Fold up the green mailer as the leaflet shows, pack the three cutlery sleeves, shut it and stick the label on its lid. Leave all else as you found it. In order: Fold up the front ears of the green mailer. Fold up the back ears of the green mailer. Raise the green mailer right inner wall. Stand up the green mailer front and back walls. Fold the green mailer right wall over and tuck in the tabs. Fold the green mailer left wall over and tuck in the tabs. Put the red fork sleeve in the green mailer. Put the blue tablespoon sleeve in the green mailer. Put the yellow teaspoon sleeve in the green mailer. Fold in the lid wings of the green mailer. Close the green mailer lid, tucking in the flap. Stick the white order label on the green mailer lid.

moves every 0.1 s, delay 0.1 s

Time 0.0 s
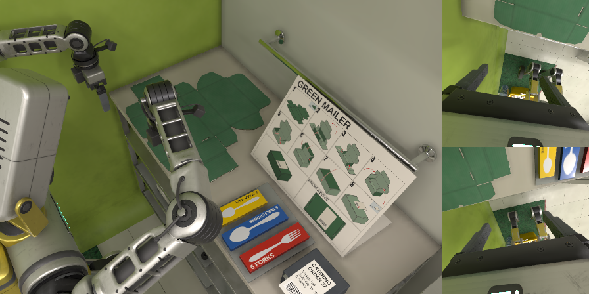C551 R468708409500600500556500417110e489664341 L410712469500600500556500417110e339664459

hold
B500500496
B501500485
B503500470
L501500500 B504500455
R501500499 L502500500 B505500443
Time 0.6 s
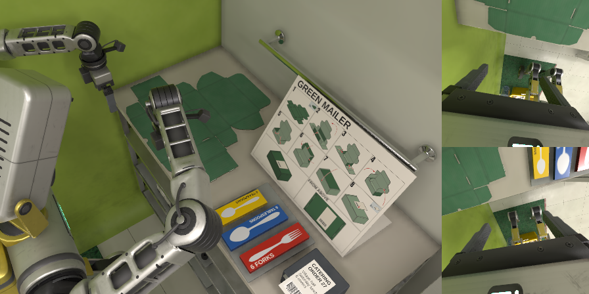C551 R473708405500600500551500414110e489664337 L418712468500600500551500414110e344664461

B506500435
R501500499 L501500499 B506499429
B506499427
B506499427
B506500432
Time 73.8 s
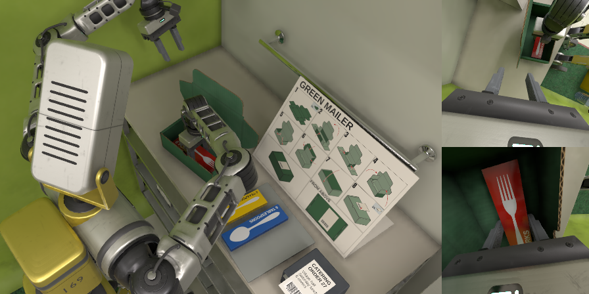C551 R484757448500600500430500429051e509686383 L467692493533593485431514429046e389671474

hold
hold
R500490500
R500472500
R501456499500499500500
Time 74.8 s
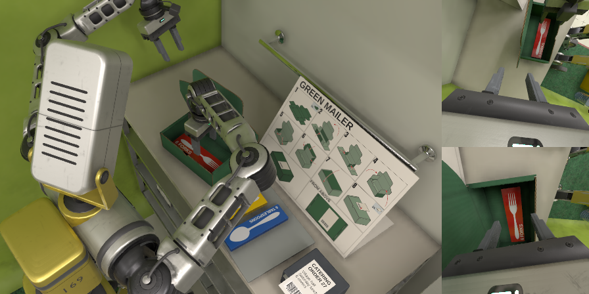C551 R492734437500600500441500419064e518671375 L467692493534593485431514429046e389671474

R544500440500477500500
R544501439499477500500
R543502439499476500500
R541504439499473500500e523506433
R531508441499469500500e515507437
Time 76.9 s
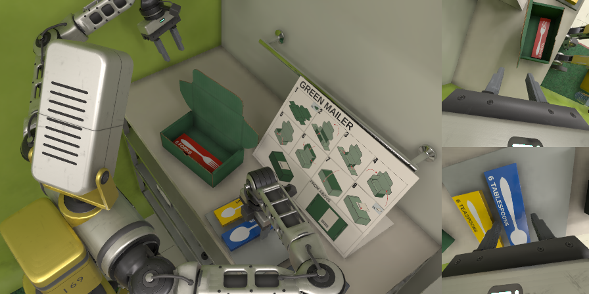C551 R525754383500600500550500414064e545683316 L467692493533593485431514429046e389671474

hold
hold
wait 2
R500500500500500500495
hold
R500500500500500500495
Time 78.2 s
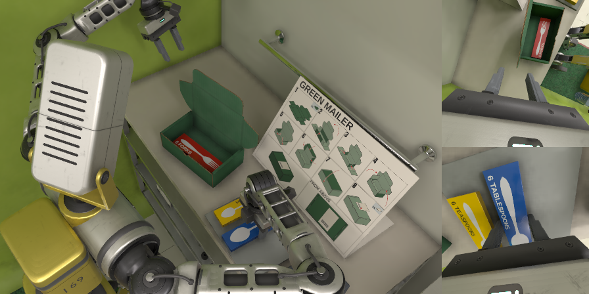C551 R525756384500600500550500414051e545683316 L467692493533593485431514429046e389671474

R500484500
R500469503500503500500
R498462509500515500500
R496463518500527500500
R493470525500534500500
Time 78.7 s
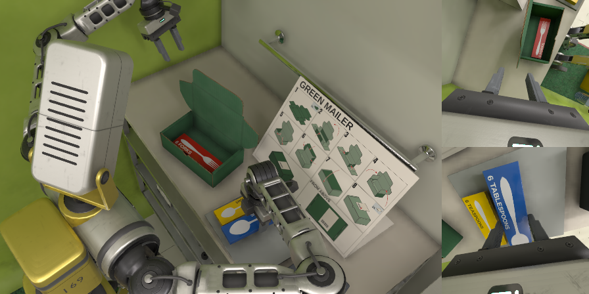C551 R525745385500600500542500409051e544679316 L467692493533593485431514429046e389671474

R488477532500535500500e495483534
R479485541500533500500e492484544
R470490548500530500500e487488554
R464496552501525500500e483493557
R462498552501522500500e478495556
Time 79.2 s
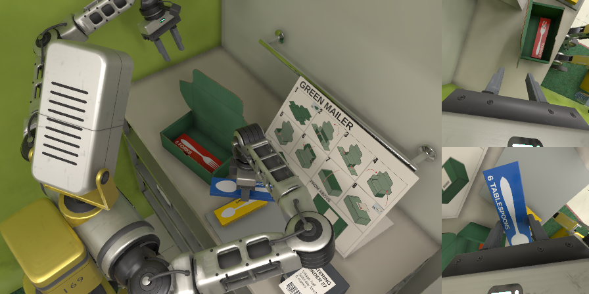C551 R514734407500600499479499402051e539671343 L467692493533593485431514429046e389671474

R462500552501520500500e473498555
R462500552501520500500e468500553
R461500552501520500500e463503551
R462501551501519500500e458504548
R466506547501517500500
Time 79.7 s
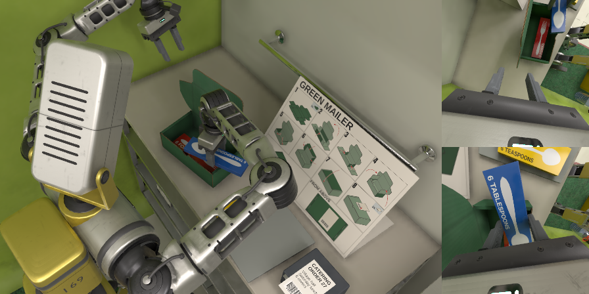C551 R495734432500600500447500415051e525671367 L467692493533593485431514429046e389671474

R472513539501515500500
R484524523500509500500
R495531509
R501532501501501500500
R501528500
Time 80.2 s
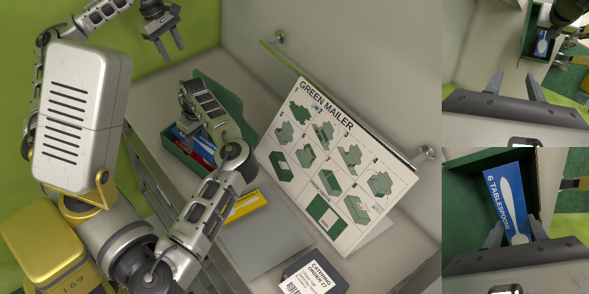C551 R483743448500600499430500428051e509678382 L467692493533593485431514429046e389671474

R501521500
R501515500
hold
R500502500
R500500500
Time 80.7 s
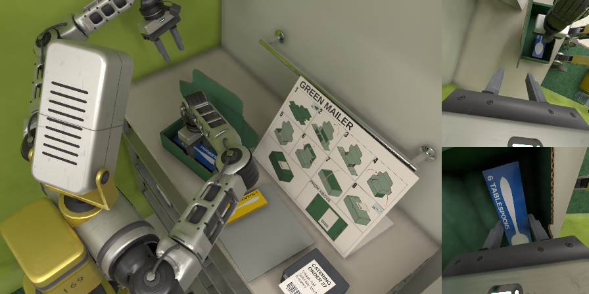C551 R483753448500600500430500429051e510683383 L467692493533593485431514429046e389671474

hold
R500501500500499500513
hold
R500500500500500500500
hold
R500497500
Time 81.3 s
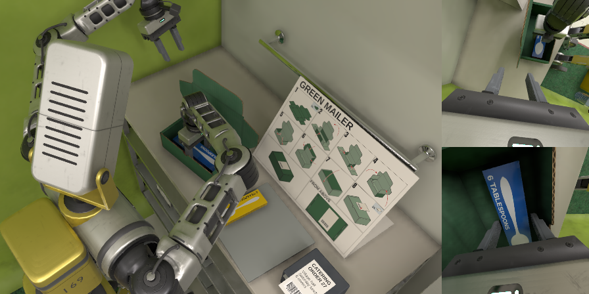C551 R483754448500600500430500428064e510683383 L467692493533593485431514429046e389671474

R501482500
R501466499
R504456493500497500500
R510456484500492500500
R523471466500484500500
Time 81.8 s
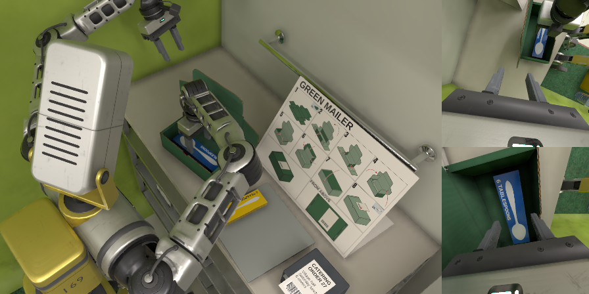C551 R485739446501600501433501426064e511677381 L467692493534593485431514429046e389671474

R533490450499476500500
R538500442499472500500
R538501441499471500500e542497444
R537502442499470500500e535498442
R534505445499467500500
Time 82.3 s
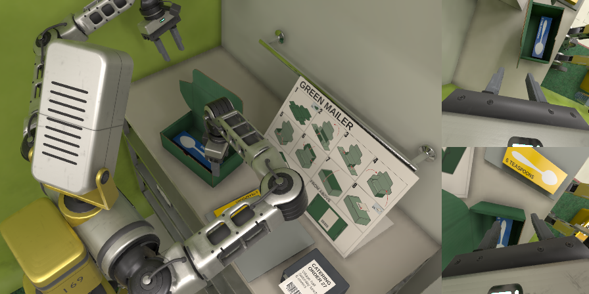C551 R502734419501600501472501404064e532670358 L467692493534593485431514429046e389671474

R526510454499464500500
R517514465499462500500
R509517474499462500500
R505517481499465500500
R502511489499478500500
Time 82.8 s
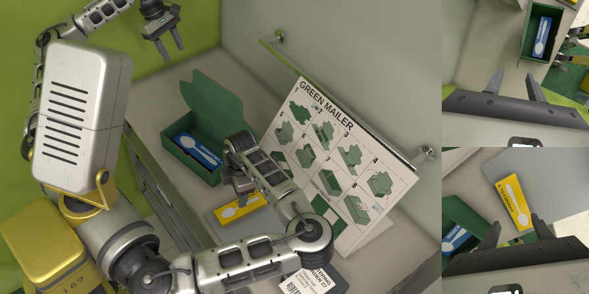C551 R512740399500600501538501407064e542675335 L467692493534593485431514429046e389671474

hold
hold
R500500500500500500500
hold
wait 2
R504513502
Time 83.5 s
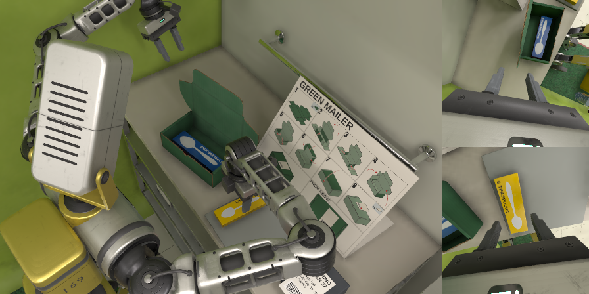C551 R513742398500600500550500413064e543677333 L467692493533593485431514429046e389671474

R507525504
R507527504e500510506
R504522502
R501518501
R501515500
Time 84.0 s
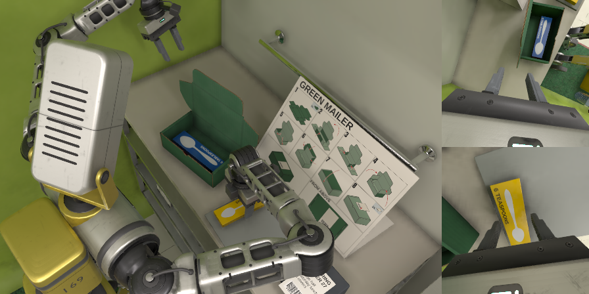C551 R515753399500600500550500413064e543681334 L467692493534593485431514429046e389671474

R500509500
hold
R500500500
hold
R501500500500501500495
hold
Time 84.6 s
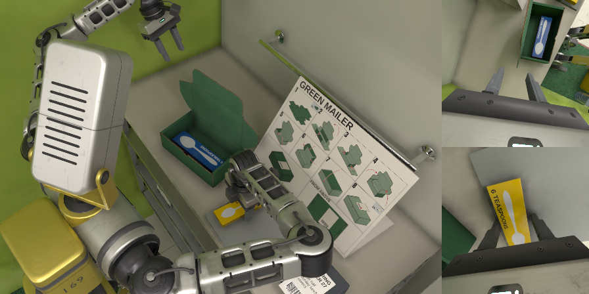C551 R515756399500600500549500413064e543683335 L467692493533593485431514429046e389671474

R500500500500500500495
hold
R500500500500500500495
hold
R500500500500500500495
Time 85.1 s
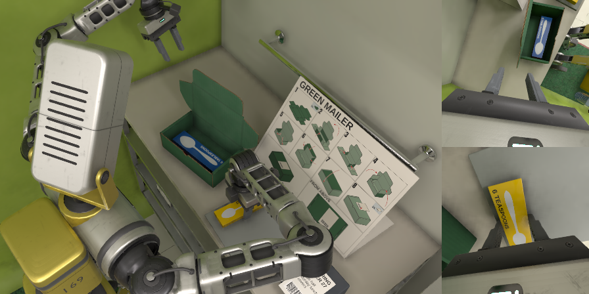C551 R515756399500600500549500413051e543683335 L467692493533593485431514429046e389671474

hold
R500497500
R500483500500501500500
R499467502500504500500
R495461507500516500500
R492463513500528500500
R488470520500535500500e491480520
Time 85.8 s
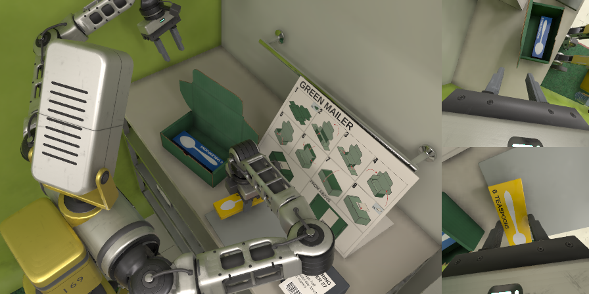C551 R515745400500600500540500408051e543678335 L467692493533593485431514429046e389671474

R483478527500538500500
R475486538500537500500
R468492548500534500500
R464497554500530500500
R463499556501528500500
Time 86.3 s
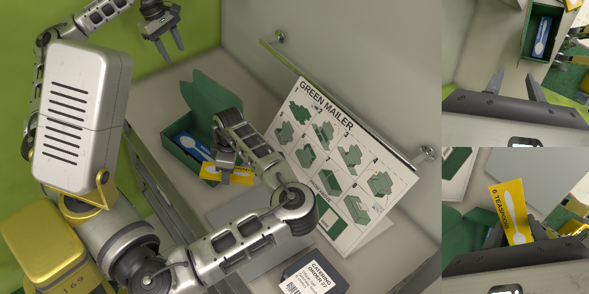C551 R504734417500600499475499403051e535671353 L467692493533593485431514429046e389671474

R463500557501527500500
R465502554501526500500
R472513542501520500500
R483524527501513500500
R493530513501506500500
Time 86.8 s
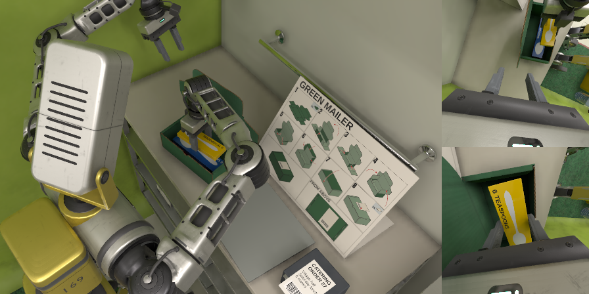C551 R485736445500600499434499425051e513674379 L467692493533593485431514429046e389671474

R499530505
R501524501
R500516500
R500508500
hold
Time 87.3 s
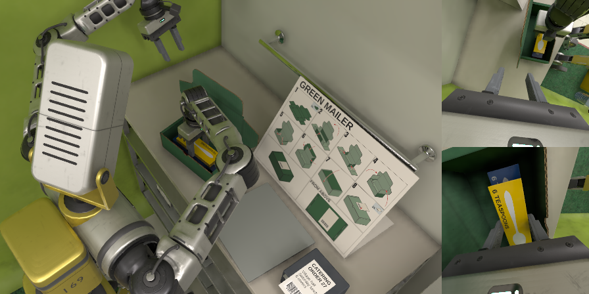C551 R483749448500600500430500428051e510682383 L467692493533593485431514429046e389671474

hold
R500500499500500500513 L500500500500500500494
Re500495499
L500500500
hold
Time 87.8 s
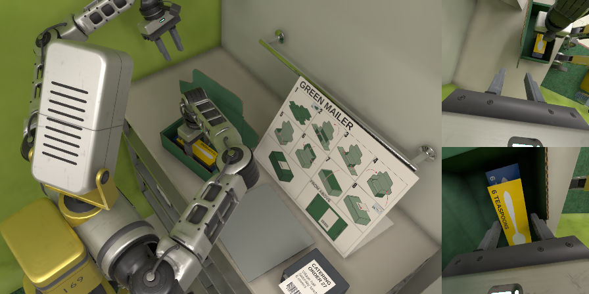C551 R483750448500600500430500428064e510681382 L467692493533593485431514429040e389671474

R500497500
R501484500
R503469497501498500500
R510463484504490499500
R518466469508482499500
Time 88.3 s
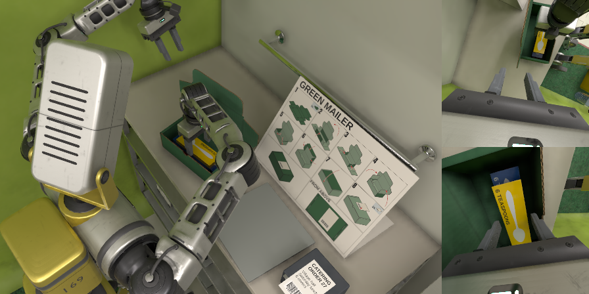C551 R484743448500600500431501428064e511677381 L467692493534593485431514429040e389671475

R527472460511476499500
R533476458512472499500 L502500498
R541477466510471500500 L511499490
R547475476509472502500 L522499479
R551473484508473503500 L530499472
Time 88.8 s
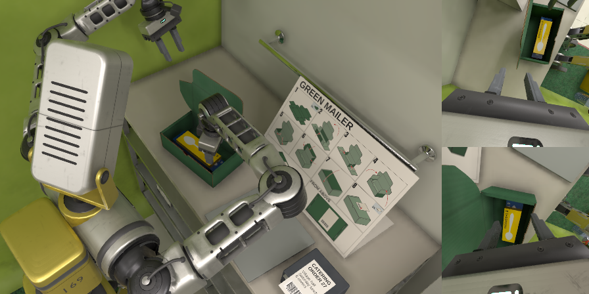C551 R499728429498598519468517407064e533669355 L469692491534593485431514429040e390671475

R553473489507474503500 L533498468
R553475500507475503500 L534498467e523490497
R551479511507476503500 L533499468
R544485523506479503500 L525505476
R536489532505483503500 L517512484
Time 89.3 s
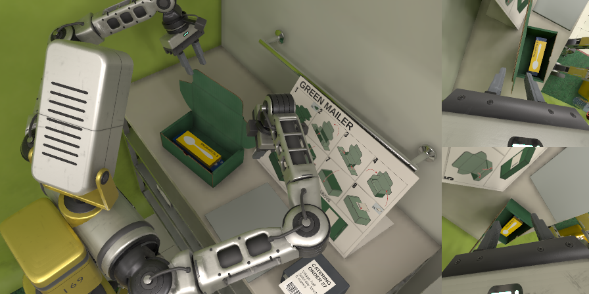C551 R526714427481594528511531405064e541674340 L486691475533593486431514429040e401667474

R527493530503487502500 L508516493
R520495523502491500500 L503516498
R511497513502495500500 L500512500
hold
hold
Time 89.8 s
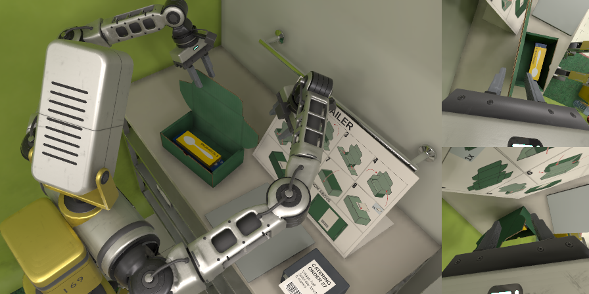C551 R540710439470591528530537412064e534676357 L491698470533593485431514429040e404670474

hold
R489512506500500499460 L500500500500500500460
R479523511500500499460
R475528513500500500460
R477524511500500500476
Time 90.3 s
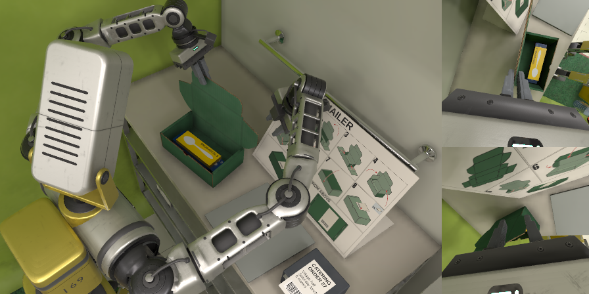C551 R536715441471591528530537412024e534678357 L490698470533593485431514429003e404670474

R481514502
R485505493e506497488
R489500486501501500500e510497481
R489499485502501499500e510497481
R486500485502501498500e509497481 L500501500
